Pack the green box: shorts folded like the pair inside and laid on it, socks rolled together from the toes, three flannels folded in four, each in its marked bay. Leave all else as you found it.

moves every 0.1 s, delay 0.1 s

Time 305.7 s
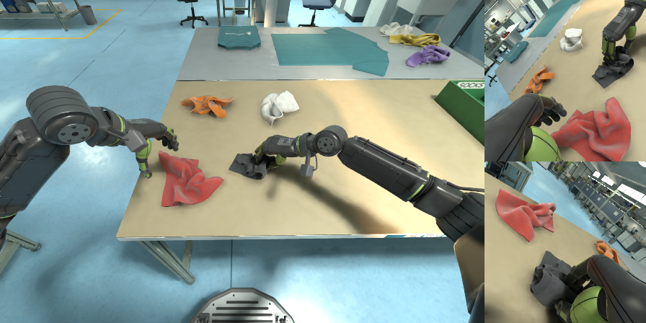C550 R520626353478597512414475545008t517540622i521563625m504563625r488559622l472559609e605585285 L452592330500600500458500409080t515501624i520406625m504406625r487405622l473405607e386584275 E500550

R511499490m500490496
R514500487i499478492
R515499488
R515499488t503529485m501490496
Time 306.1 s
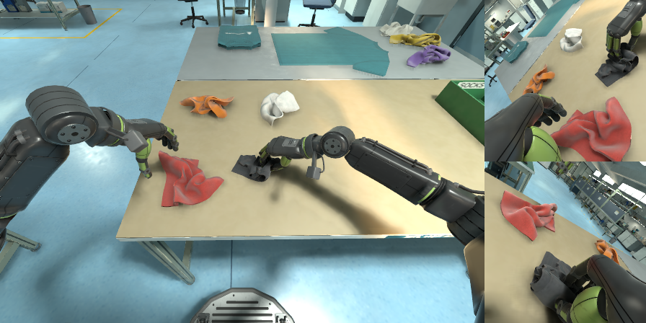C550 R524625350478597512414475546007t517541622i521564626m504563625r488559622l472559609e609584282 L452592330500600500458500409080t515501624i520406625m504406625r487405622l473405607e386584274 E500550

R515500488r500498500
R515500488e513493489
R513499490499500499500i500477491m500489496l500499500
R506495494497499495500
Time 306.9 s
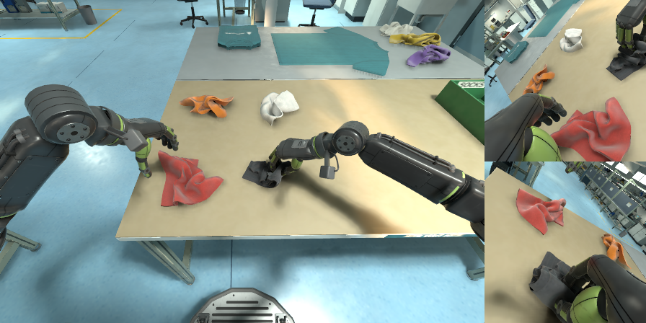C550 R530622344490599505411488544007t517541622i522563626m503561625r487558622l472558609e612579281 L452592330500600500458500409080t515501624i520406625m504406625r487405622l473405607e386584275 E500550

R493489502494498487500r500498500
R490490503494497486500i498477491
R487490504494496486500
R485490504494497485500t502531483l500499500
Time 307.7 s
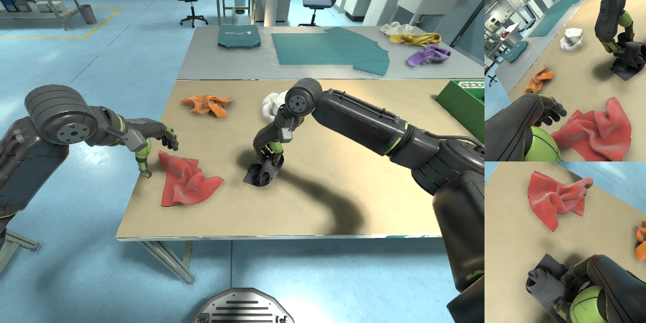C550 R523615346527595488412530536006t519540623i524562626m504560625r487557622l472557609e590568303 L452592330500600500458500409080t515501624i520406625m504406625r487405622l473405607e386584274 E500550

R485501504496496487500
R486503504496496488500
R486504504496497489500t501533482
R485504504496497489500
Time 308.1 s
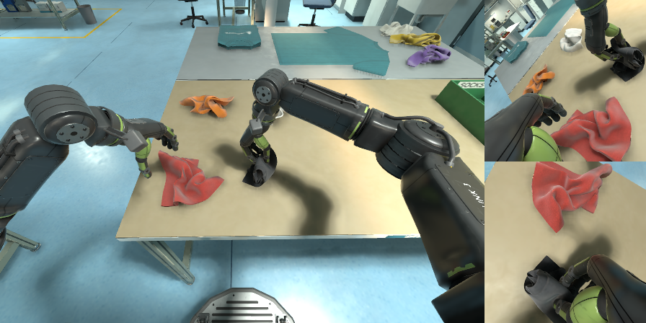C550 R517614348547587483418550529006t519539623i524561625m505559624r487556622l472557609e574564310 L452592329500600500458500409080t515501624i520406625m504406625r487405622l473405607e386584274 E500550

R485505504497497489500
R487507504498497490500
R489510503498498491500
R490511502498498492500
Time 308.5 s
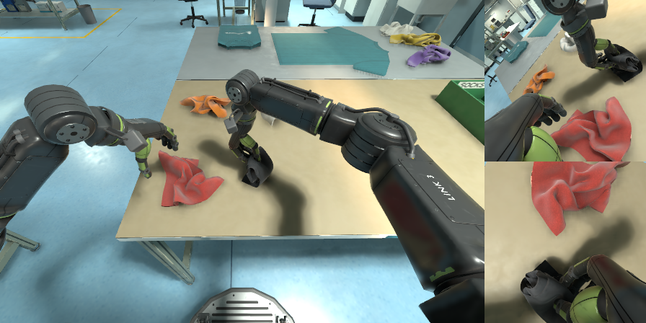C550 R510616351563576481428566522005t519540623i524561625m505559625r487556622l472557609e558563312 L452592329500600500458500409080t515501624i520406625m504406625r487405622l473405607e386584274 E500550

R490511502499498493500
R490512502499498493500
R490511502498499494500
R494506501499499496500
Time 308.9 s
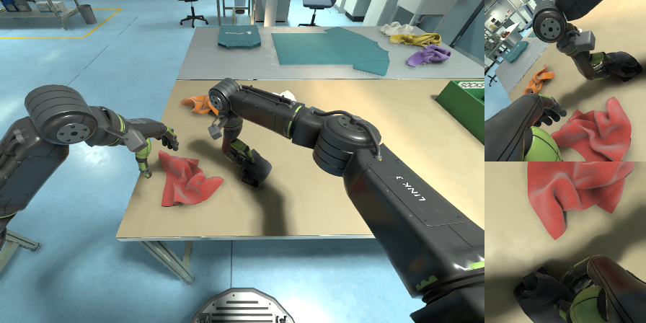C550 R506621352572567480435574518005t518540623i524561625m505559625r487556622l472557609e544564311 L452592329500600500458500409080t515501624i520406625m504406625r487405622l473405607e386584274 E500550

hold
hold
hold
hold
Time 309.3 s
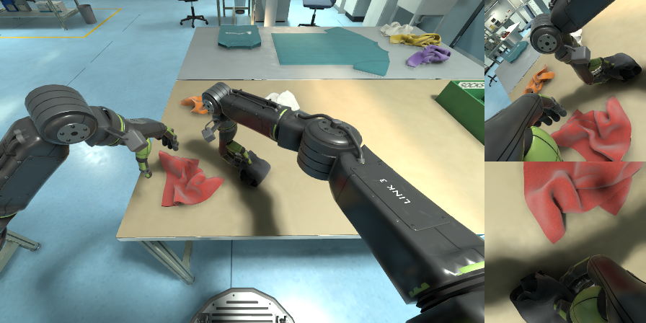C550 R505623353574564480438577516005t518540623i524561625m505559625r487556622l472557609e539564310 L452592329500600500458500409080t515501624i520406625m504406625r487405622l473405607e386584274 E500550

hold
hold
hold
hold
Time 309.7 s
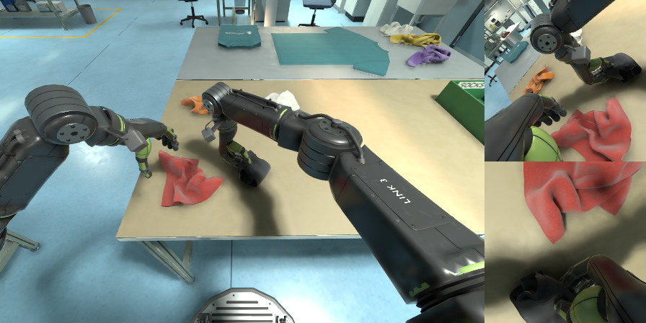C550 R504623353574564480438577516005t518540623i524561625m505559625r487556622l472557609e539564310 L452592329500600500458500409080t515501624i520406625m504406625r487405622l473405607e386584274 E500550

hold
R501502499
R501504499t501531484i496480492
Rt500527487i496482493m500492497
R502500499t500525488i496483494m500493497
R503499499t499519492i497487495m500495498r501500500l500501500
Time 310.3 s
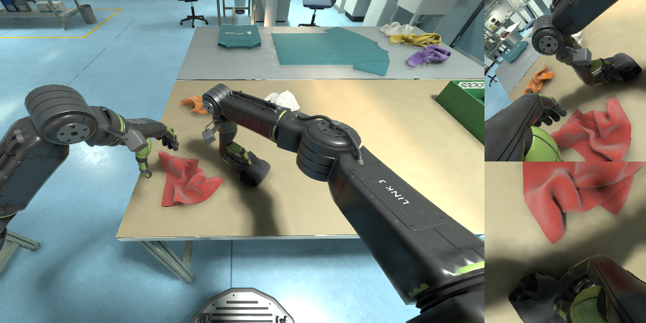C550 R504624353574564480438577516006t518539623i524561625m505559625r487556622l472557609e538565310 L452592329500600500458500409080t515501624i520406625m504406625r487405622l473405607e386584274 E500550

R503498498t498504498i498495498m500499499r500504500l500505500
R503498498t497494501i499500500m500502501r500506500l500507500
R503498499t497491501i499503500m500505501r500508500l500508500
R503498499t498492501i499503500m500505501
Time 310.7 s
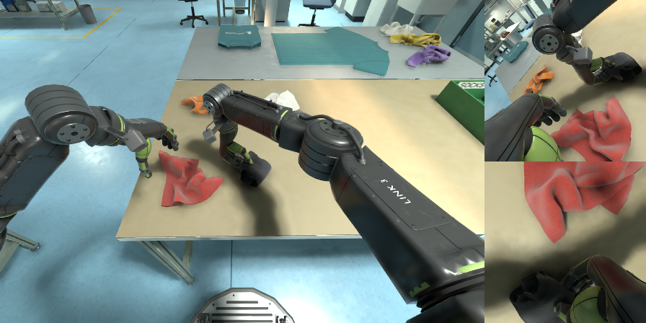C550 R505624352574564480438577516009t517537624i522562625m504560625r487558622l472560609e539565310 L452592329500600500458500409080t515501624i520406625m504406625r487405622l473405607e386584274 E500550

R502497498t499493500i499505500m500506500r500505500l501505500
R502497498t499494500i500504500r500504500
R502497499t499494499i500504500m500504500r500505500l500505500
R503497499t500496499
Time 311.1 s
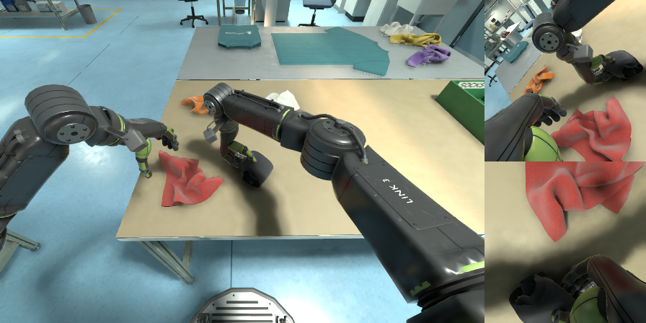C550 R505623352574564480438577516027t515525625i521567626m504567625r487566622l473568609e540565311 L452592329500600500458500409080t515501624i520406625m504406625r487405622l473405607e386584274 E500550

R502497499t501500500
R497494500t501502500
R492491500
R490490501
